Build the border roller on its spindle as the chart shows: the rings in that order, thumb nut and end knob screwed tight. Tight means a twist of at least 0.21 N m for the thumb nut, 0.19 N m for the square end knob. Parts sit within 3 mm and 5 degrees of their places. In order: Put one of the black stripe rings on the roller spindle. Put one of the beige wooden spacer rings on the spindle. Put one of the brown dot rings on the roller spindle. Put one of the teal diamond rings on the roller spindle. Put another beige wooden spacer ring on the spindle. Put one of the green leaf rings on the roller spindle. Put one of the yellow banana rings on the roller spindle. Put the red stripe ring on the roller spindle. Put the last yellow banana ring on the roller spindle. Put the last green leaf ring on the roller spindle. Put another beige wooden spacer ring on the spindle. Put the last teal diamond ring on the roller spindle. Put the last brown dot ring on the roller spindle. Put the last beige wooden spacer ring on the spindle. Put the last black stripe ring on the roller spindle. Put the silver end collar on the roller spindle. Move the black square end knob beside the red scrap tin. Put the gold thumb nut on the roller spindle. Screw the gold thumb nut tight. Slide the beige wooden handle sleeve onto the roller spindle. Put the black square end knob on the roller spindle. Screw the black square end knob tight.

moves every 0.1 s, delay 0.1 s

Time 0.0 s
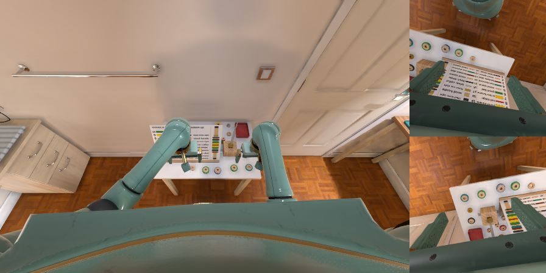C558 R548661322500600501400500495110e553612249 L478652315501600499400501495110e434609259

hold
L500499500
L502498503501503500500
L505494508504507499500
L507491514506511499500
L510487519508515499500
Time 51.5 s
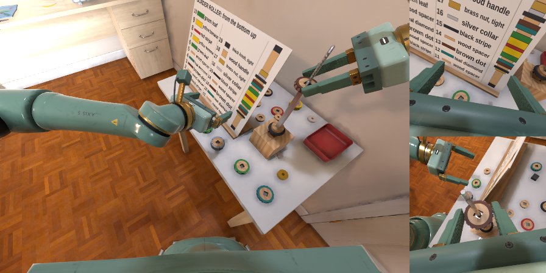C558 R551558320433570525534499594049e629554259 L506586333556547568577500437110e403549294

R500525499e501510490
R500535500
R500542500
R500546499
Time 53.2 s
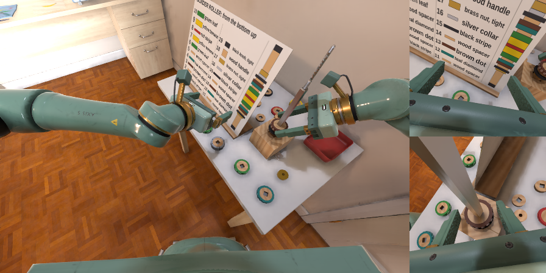C558 R553591319433570524534499594063e631561246 L506586333556547568577500437110e403549294

R519491480500494501500e510479479
R514494472500490501500e508484477
R507499465500486501500
R499508462500483502500
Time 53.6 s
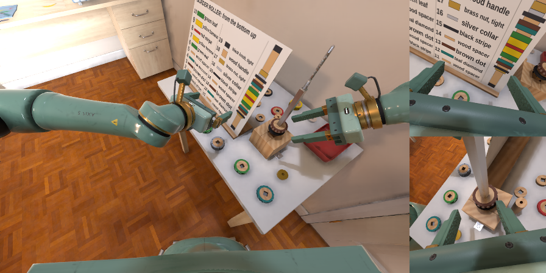C558 R560589310430570517523499597063e634556236 L506586333556547568577500437110e402549294

R492517461500481502500
R487524461500481501500
R483528462499481500500
R478527463499481499500
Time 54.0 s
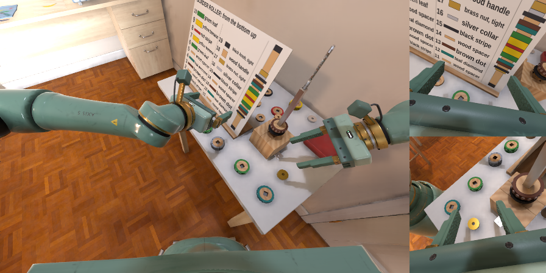C558 R555598291427568495493499600063e633557233 L506586333556547568577500437110e403549294

R473522465500482499500
R472516470501484498500
R475511475501487498500
R482510483500491498500
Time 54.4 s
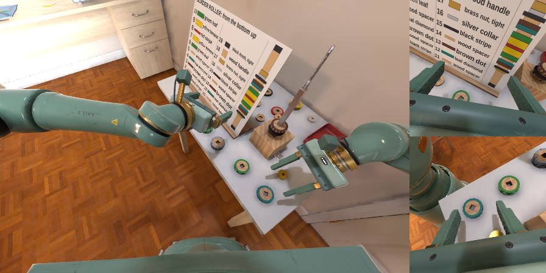C558 R545606279431570480471499596063e632562238 L506586333556547568577500437110e403549294

R489509490500495499500
R494505496
R498501499500499500500
hold
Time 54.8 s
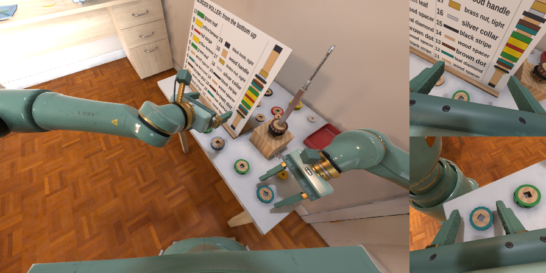C558 R540609276434571475464499593063e630566240 L506586333556547568577500437110e403549294

hold
R500515499
R501528499
R501523500
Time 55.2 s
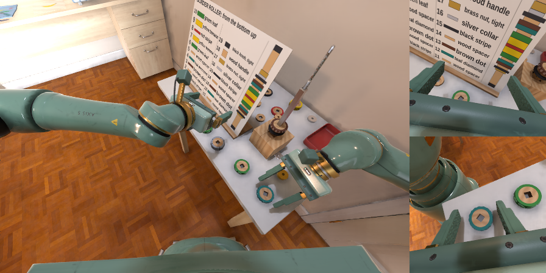C558 R540615275434570475464499593063e629569239 L506586333556547568577500437110e403549294

R500511500
hold
hold
R500500500
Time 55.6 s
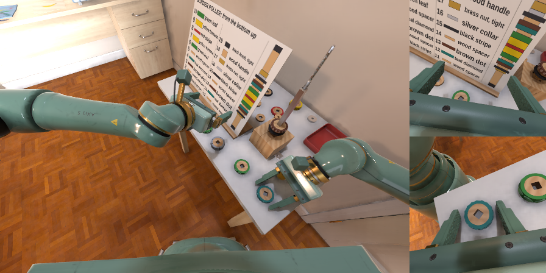C558 R540618276434571475464499593063e628570238 L506586333556547568577500437110e403549294

R500500500500500500460
R500500500500500500460
R500500500500500499460
R500500499500500499490
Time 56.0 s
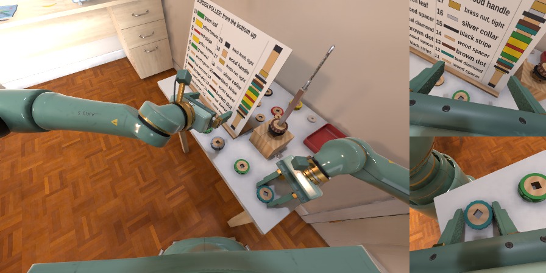C558 R540618276434571475464499593049e628570239 L506586333556547568577500437110e403549294

R500499499500500500490
R500497500500500500490
R500492501
R502484503e502496501
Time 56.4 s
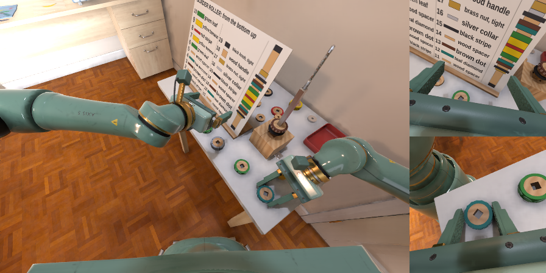C558 R541617276434571475464499593049e628569239 L506586333556547568577500437110e403549294

R504477506
R507470512
R509463518
R512459523
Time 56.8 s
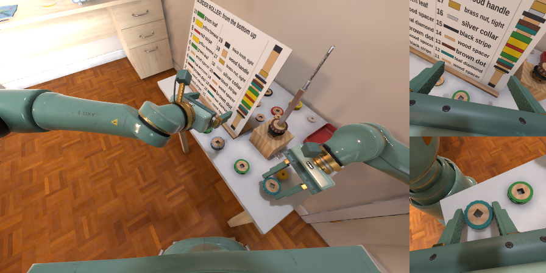C558 R543604281434571476464499593049e630565242 L506586333556547568577500437110e403549294

R513457525500501501500
R514456526500502501500
R514455524500503500500
R514453521500504500500
